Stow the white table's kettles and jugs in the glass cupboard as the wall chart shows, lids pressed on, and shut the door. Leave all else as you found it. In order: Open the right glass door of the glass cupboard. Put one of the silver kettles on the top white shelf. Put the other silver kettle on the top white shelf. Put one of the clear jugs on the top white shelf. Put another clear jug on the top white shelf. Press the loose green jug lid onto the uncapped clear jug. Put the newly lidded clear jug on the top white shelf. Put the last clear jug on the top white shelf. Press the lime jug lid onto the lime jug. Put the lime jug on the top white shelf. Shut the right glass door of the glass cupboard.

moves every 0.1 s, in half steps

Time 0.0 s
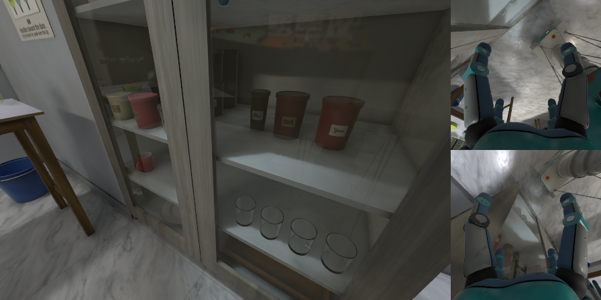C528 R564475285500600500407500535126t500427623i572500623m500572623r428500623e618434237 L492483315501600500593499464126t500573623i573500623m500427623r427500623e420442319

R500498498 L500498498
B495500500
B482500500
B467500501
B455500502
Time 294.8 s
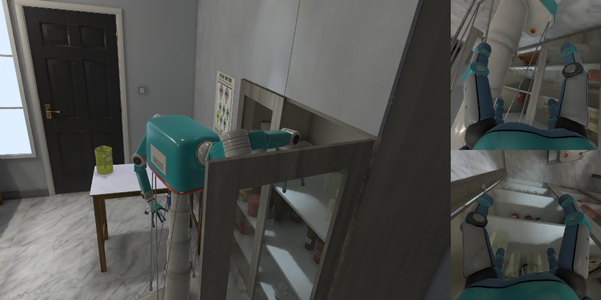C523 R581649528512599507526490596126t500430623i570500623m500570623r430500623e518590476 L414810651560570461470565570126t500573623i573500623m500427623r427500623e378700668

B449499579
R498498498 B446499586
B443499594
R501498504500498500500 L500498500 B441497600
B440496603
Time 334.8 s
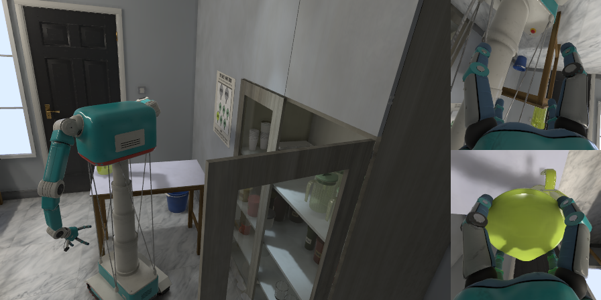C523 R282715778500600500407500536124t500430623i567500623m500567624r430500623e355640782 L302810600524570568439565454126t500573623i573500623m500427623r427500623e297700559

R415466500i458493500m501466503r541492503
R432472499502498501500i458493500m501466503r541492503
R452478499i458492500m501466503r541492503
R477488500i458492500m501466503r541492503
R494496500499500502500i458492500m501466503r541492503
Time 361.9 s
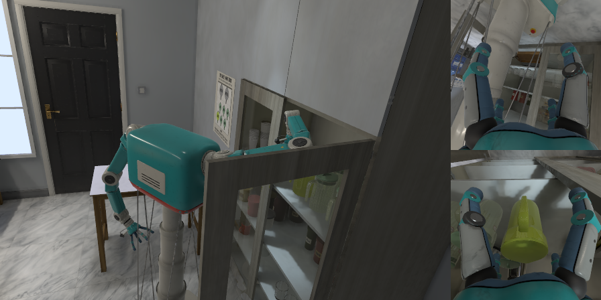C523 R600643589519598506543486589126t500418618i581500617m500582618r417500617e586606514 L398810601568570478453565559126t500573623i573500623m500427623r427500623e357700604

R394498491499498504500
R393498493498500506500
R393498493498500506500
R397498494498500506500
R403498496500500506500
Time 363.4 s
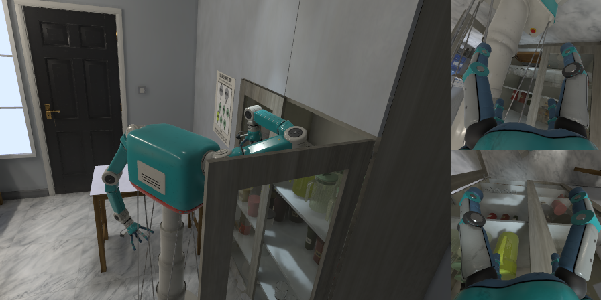C523 R549643591513599506535490593126t500418618i581500617m500582618r417500617e583600532 L398810601568570478453565560126t500573623i573500623m500427623r427500623e356700604

R420498573500466500500
R420498573500464500500
R421498569502466501500
R427498563502468501500
R442498551502474501500e460494559
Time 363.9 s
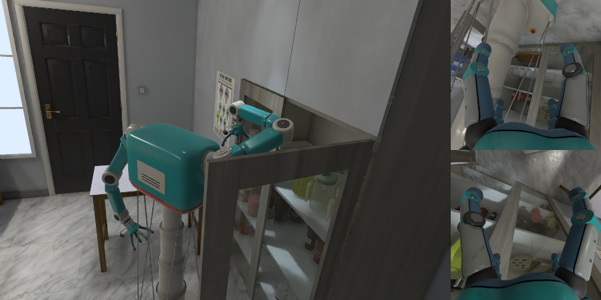C523 R526643612510599510502490600126t500418618i581500617m500582618r417500617e574600557 L398810601568570478453565559126t500573623i573500623m500427623r427500623e356700604

R459498537500482500500
R477496518500490500500
hold
R501498498
hold
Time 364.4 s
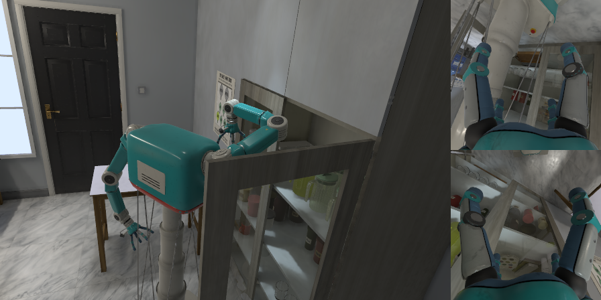C523 R521643617510599510493490599126t500418618i581500617m500582618r417500617e569599563 L398810601568570478453565559126t500573623i573500623m500427623r427500623e356700604

hold
hold
B500500498
B501500493
B503500484
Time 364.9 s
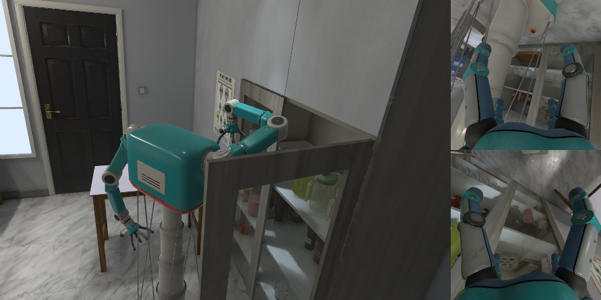C523 R521643617509599510493490599126t500418618i581500617m500582618r417500617e570600562 L398810601568570477453565560126t500573623i573500623m500427623r427500623e357700605

B505500474
B506499465
L502498501 B508498458
B509498451
B510497445
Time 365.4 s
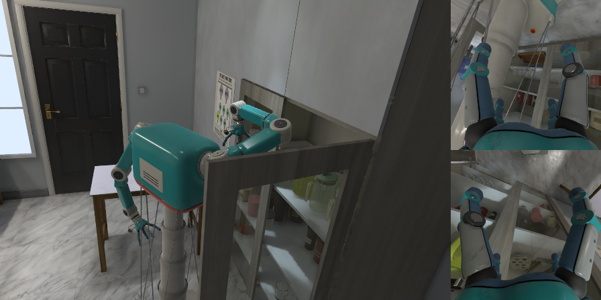C523 R531643611511599509506490599126t500418618i581500617m500582618r417500617e572600550 L407810611564570469461565565126t500573623i573500623m500427623r427500623e366701620

R500498498 B511496439
B513495436
B513494434
B514493432
B514491430
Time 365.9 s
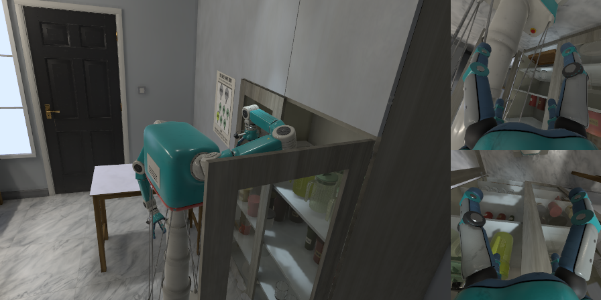C523 R548643593513599506533490594126t500418618i581500617m500582618r417500617e570600524 L428810627554570453480565573126t500573623i573500623m500427623r427500623e391701647

B515489431
B514488432
B513487432
L500498500 B513485434
B514482437
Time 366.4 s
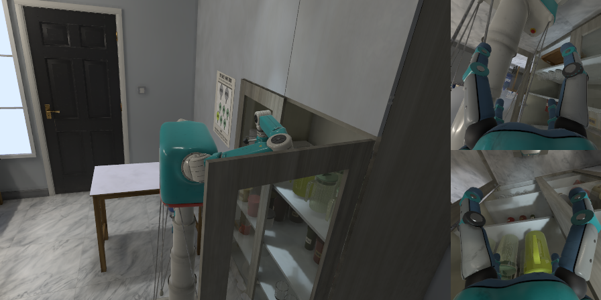C523 R560643572514599502558490581126t500418618i581500617m500582618r417500617e561600496 L455810638538570440501565576126t500573623i573500623m500427623r427500623e428701668

B514481440
B513480441
B513478446
B514476454
B514475460
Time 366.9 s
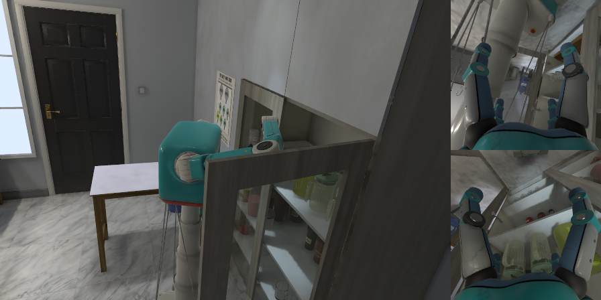C523 R565643547514599498579490561126t500418618i581500617m500582618r417500617e546600476 L485810640519570431524565572126t500573623i573500623m500427623r427500623e464701677

B513474464
B513474470
L499498501 B512473479
B510472487
B508471494
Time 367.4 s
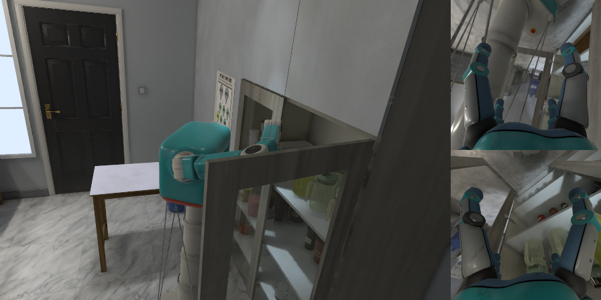C523 R567643532513599496588490547126t500418618i581500617m500582618r417500617e536600466 L501810638508570429535565567126t500573623i573500623m500427623r427500623e487701677

L497498500 B506471498
hold
R495496503 B496470506
B484470505
B469473486
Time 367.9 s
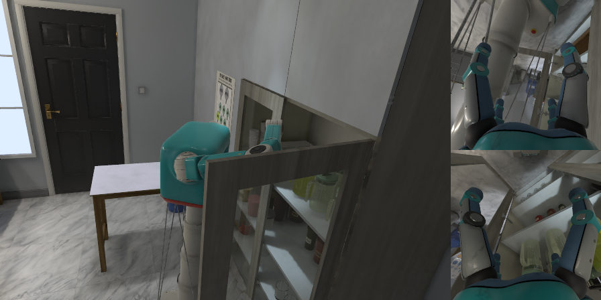C523 R568644536513599496586490551126t500418618i581500617m500582618r417500617e538600468 L497810638510570429532565569126t500573623i573500623m500427623r427500623e479700677

B458475479
R489494500 B449476482
B443477484
B440478485
B441479485
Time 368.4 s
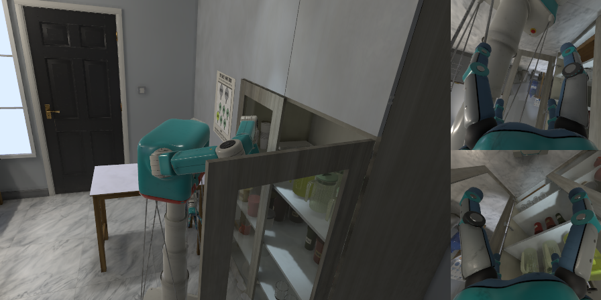C523 R538643543514599497585490552126t500418618i581500617m500582618r417500617e512599474 L467810644512570429531565569126t500573623i573500623m500427623r427500623e450700683

B445481485
B451482484
B461482483
B475482482
B489482480
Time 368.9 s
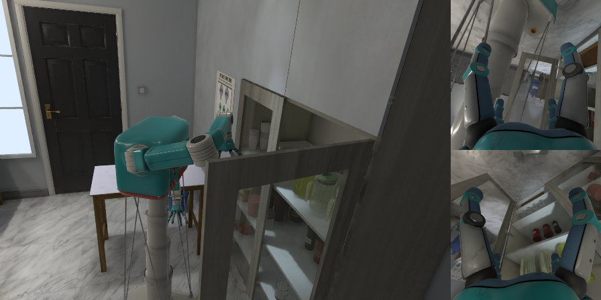C523 R514643548514599497584490554126t500418618i581500617m500582618r417500617e491600479 L442810648514570430530565570126t500573623i573500623m500427623r427500623e425700686

hold
hold
hold
hold
hold
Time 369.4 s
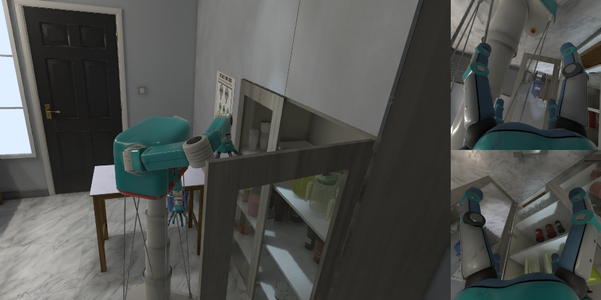C523 R514643545513599496586490551126t500418618i581500617m500582618r417500617e486600477 L444810647510570429532565569126t500573623i573500623m500427623r427500623e428701687

hold
hold
hold
hold
B500500500
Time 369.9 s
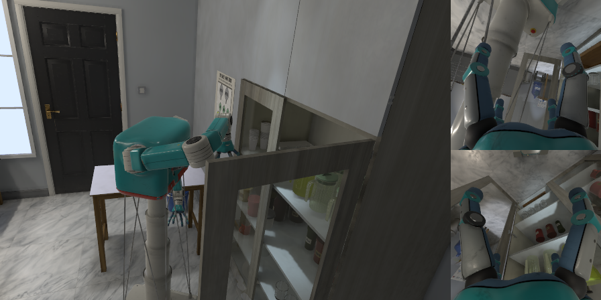C523 R514643545514599496586490551126t500418618i581500617m500582618r417500617e486600477 L444810647510570429532565569126t500573623i573500623m500427623r427500623e429700687

R503494497501498499500
R513486496501496496500
R524474493503492489500
R541458487504488482500
R553442476505484477500e488500480
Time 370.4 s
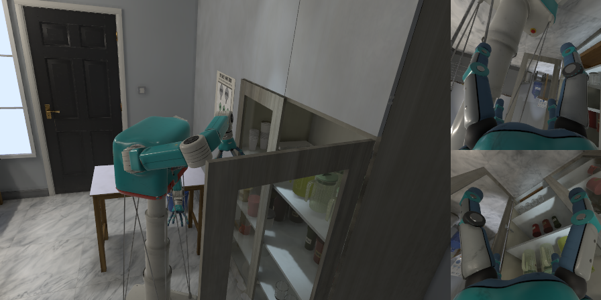C523 R519638543521598499582483555126t500418618i581500617m500582618r417500617e484599475 L444810647510570429532565569126t500573623i573500623m500427623r427500623e429701687

R560426464504480470500e485502475 L497498500
R567414451501480465500e481500468
R571398435495480459500e475494465
R571384418491480455500e471492464
R565374398484482454500e468496461
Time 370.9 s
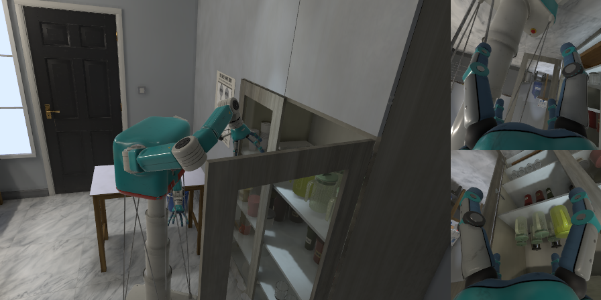C523 R536617531548588505563462568126t500418618i581500617m500582618r417500617e479598467 L444810647510570429532565569126t500573623i573500623m500427623r427500623e429701686

R553366379478486454500e464494460
R540362361472490454500e462496458
R523362347467496457500e460498458
R503368336463502461500e457498461
R483376331458508465500e456498463
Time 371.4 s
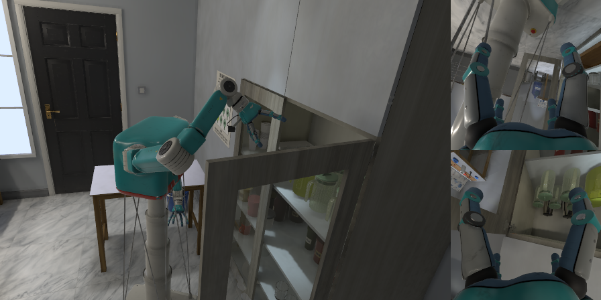C523 R548578490581558491538461584126t500418618i581500617m500582618r417500617e468597456 L444810647510570429532565569126t500573623i573500623m500427623r427500623e429701686

R465386329457512472500e456498465
R449400334459516479500e456498468
R440416344462518485500e459500471 L500498500
R434428358464518491500e463500475
R433442377469518495500e467500479
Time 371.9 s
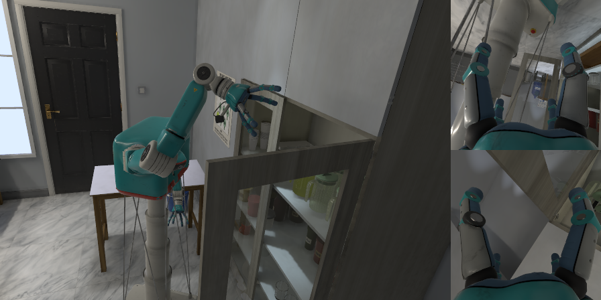C523 R535552446586535463544485588126t500418618i581500617m500582618r417500617e457596448 L444810647510570429532565569126t500573623i573500623m500427623r427500623e429701686

R436456396475518498500e471500483
R445468419480516500500e476500488
R458476440486512503500e480498492
R473484462490506502500e489500495
R486492483
